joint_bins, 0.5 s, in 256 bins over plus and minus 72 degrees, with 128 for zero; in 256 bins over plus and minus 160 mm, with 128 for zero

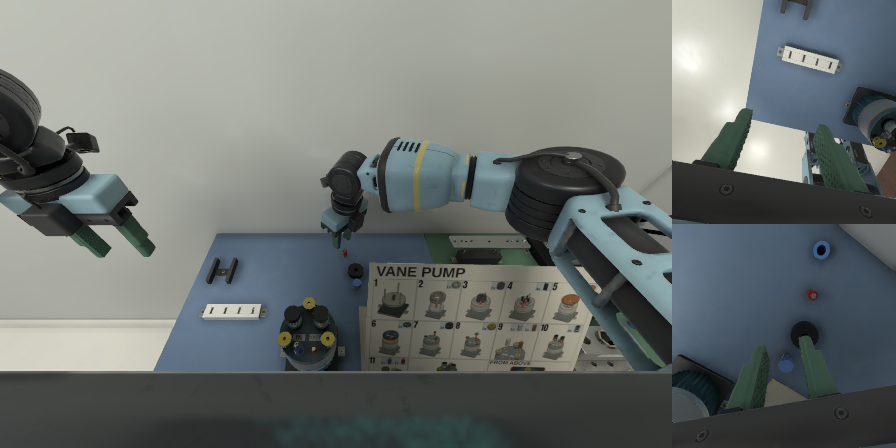R joints 97 11 -104 76 92 -72 19, 501 -15 145, 5 5 -100, 72 -69 0, 30. L joints 120 72 -95 126 -76 99 -125, 327 331 329, 0 0 -100, 2 -100 0, 60. Torso joints 516. Base. Head 0 46. Camera 94 0 622, 70 0 -72, 0 -100 0

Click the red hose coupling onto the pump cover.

115 121 124 100 127 139 114 70 128 128 128 128 128 128 128 139 128 128 128 128 128 128
